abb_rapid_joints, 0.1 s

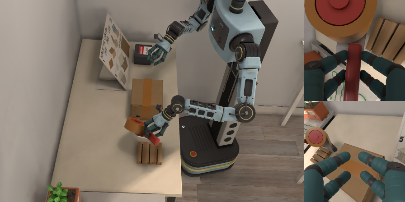R joints -4 25 -30 137 10 -64 127, 442 -54 282, 70 43 -56, 28 -90 -34, 11, tips 19 -14 130, 19 14 130, -19 18 130, -19 -14 130. L joints 11 50 -19 104 31 -63 28, 553 355 194, 59 7 -80, -80 0 -59, 15, tips 18 16 130, 19 -16 131, -19 -17 131, -19 14 129. Torso joints 811. Base. Camera 850 1288 1609, -19 -61 -77, -97 24 6
T_ROB_R: MoveAbsJ [-4.2,25.0,-29.7,137.4,10.0,-64.1,126.8], vmax, fine, tool0;
T_ROB_R: g_MoveTo 10.9;
T_ROB_R: Set_thumb [18.7,-13.6,129.7];
T_ROB_R: Set_index [18.6,13.5,129.8];
T_ROB_R: Set_middle [-18.6,17.6,129.9];
T_ROB_R: Set_ring [-18.6,-13.9,129.6];
T_ROB_L: MoveAbsJ [10.7,50.0,-19.3,104.5,31.2,-63.5,28.4], vmax, fine, tool0;
T_ROB_L: g_MoveTo 15.0;
T_ROB_L: Set_thumb [18.1,15.5,129.9];
T_ROB_L: Set_index [18.6,-15.7,131.3];
T_ROB_L: Set_middle [-18.6,-17.2,130.6];
T_ROB_L: Set_ring [-18.6,13.9,129.3];
Set_torso [811.4];
Set_base [0.0,0.0,0.0];

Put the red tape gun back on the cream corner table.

T_ROB_R: MoveAbsJ [-12.7,28.0,-17.1,134.2,23.9,-55.5,130.7], vmax, fine, tool0;
T_ROB_R: g_MoveTo 19.7;
T_ROB_R: Set_thumb [18.7,-18.2,130.4];
T_ROB_R: Set_index [18.6,18.5,131.6];
T_ROB_R: Set_middle [-18.6,18.3,131.3];
T_ROB_R: Set_ring [-18.6,-17.7,131.4];
T_ROB_L: MoveAbsJ [12.6,46.8,-16.4,99.1,40.4,-70.8,33.6], vmax, fine, tool0;
T_ROB_L: g_MoveTo 0.2;
T_ROB_L: Set_thumb [18.7,-10.4,117.0];
T_ROB_L: Set_index [18.6,24.4,103.2];
T_ROB_L: Set_middle [-18.6,24.1,101.0];
T_ROB_L: Set_ring [-18.6,-22.2,106.2];
Set_base [0.1,0.1,0.0];
